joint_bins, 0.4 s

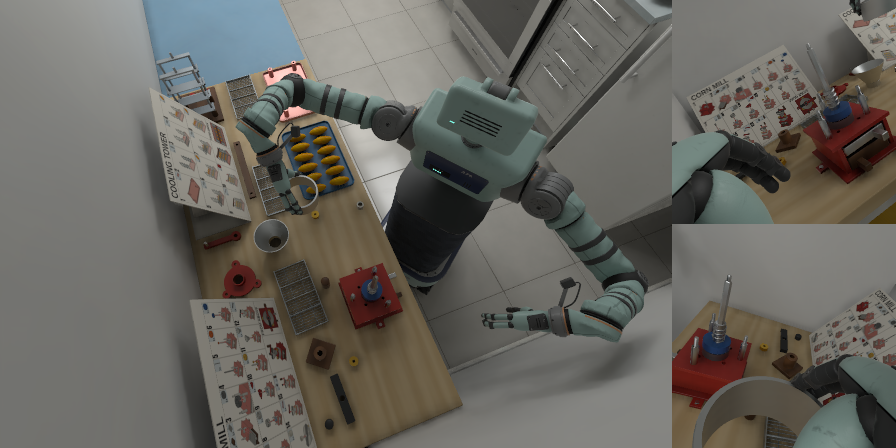R joints 54 93 -7 100 155 -98 36, 463 -309 260, -24 33 -91, 83 56 -1, 81, tips 13 -17 100, 17 91 103, 3 87 106. L joints 25 72 21 120 135 -89 30, 437 270 182, -5 -41 -91, -75 62 -24, 63, tips 12 -2 105, 18 -77 106, 3 -77 105. Torso joints 149. Base. Camera 743 21 1047, -31 -24 -92, -55 83 -3

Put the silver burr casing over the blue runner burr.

225 76 70 113 112 102 174 249 129 128 128 128 128 128 128 128 128 127 128 129 129 128 128 128 200 128 128 128 128 128 128 128 128 128 128 128 128 128
